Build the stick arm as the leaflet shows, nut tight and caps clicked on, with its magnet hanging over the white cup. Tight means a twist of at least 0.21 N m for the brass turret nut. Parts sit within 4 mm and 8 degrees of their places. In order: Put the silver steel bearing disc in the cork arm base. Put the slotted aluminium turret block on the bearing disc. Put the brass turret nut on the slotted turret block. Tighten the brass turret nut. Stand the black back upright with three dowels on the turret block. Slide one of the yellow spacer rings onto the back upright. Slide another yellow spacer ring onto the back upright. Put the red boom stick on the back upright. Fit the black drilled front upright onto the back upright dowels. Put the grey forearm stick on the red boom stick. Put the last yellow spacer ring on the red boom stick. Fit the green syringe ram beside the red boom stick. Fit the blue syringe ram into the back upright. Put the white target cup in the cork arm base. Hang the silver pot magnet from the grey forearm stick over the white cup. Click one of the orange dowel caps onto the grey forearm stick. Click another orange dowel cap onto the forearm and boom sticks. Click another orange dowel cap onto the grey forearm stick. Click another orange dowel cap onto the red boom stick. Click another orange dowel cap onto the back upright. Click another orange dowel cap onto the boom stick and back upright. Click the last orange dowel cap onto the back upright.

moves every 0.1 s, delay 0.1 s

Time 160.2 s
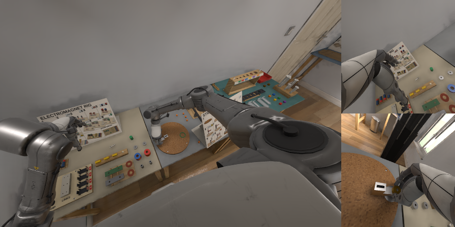C552 R475701345500600500502500400020t516533633i525570634m506569634r489544568e536598348 L397618311500600500540500409104t509510633i525388635m506387635r489387631e384630233 E476552

R501499498500507500500t503531488m500487495r500500497
R501499498500523500500t503531488i499486496r500501497
R501499498500537501500t503531487r500501497e534500502
R502499498500543501500t503531487r500501497
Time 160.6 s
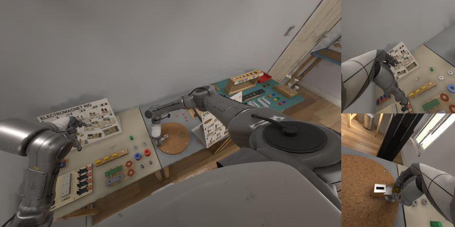C552 R475701346501600501487501401019t516533633i525569634m506568634r489544564e540598349 L397617311500600500540500409104t509510633i525388635m506387635r489387631e384631233 E476552

R501499498500544501500t503531487r500501498
R501500498500544501500t503531487e537497499
R501499498500537501500t503531487r500502499
R500499498500520502500t502531487
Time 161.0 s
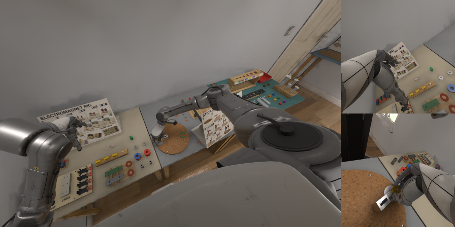C552 R475701346501600501431501428019t516534633i526569634m506568634r489545561e556597349 L397617311500600500540500408104t509510633i525388635m506387635r489387631e384631233 E476552

R500499498500507502500t502531487
Rt502531487
Rt502531487
R500499498500506500500t502531487
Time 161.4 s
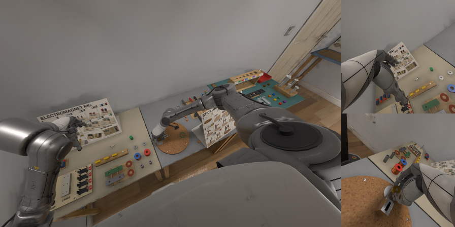C552 R475701346500600501419500442019t516534633i526569634m506568634r489547560e561596349 L397618311500600500540500409104t509510633i525388635m506387635r489387631e384631233 E476552

R500500498500520500500t502531487e515506494
R500500497500532500500t502531487e532526478
R499499497500538501500t502531487
R499499497500541502500t502531487
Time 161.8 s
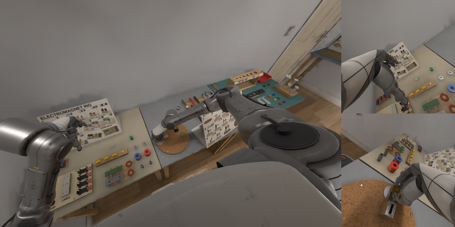C552 R475701346501600500407501464019t516534633i526569634m506568634r489547560e568600345 L397617311500600500540500409104t509510633i525388635m506387635r489387631e384631233 E476552

R499499497501542502500t502531487
R499499498501541501500t502531487
R499499498501528501500t502531487
R499499499502512501500t502531487i498486495
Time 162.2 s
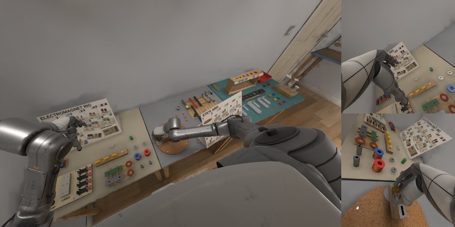C552 R475701345500600499403501523019t516534633i526569634m506568634r489547560e579624319 L397617311500600500540500408104t509510633i525388635m506387635r489387631e383630233 E476552

R499499499t502531487
Rt502531487
R499499499500502500500t502531487
R498499499500516500500t502531487
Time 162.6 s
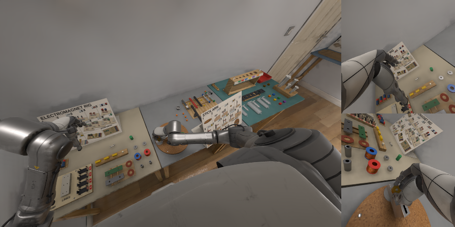C552 R475701346500600500406500533019t516534633i526569634m506568634r489547560e580628314 L397617312500600500540500408104t509510633i525388635m506387635r489387631e384630233 E476552

R498499499500533500500t502531487
R499498499501543500500t502532487m500489495
R499499499501545500500t502531487
R499499499501546500500t502531487
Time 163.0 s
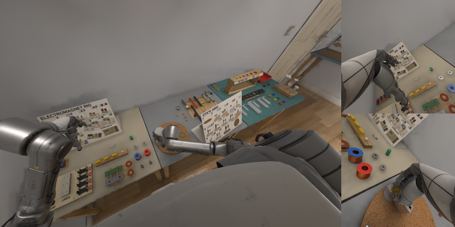C552 R475701346500600499426500567019t516533633i526569634m506568634r489547560e574640295 L397617312500600500540500409104t509510633i525388635m506387635r489387631e383630233 E476552

R499499499501543500500t502531487e454518456
R499499499501528500500t502531487
R499499500501511500500t502531487e488502496
Rt502531487
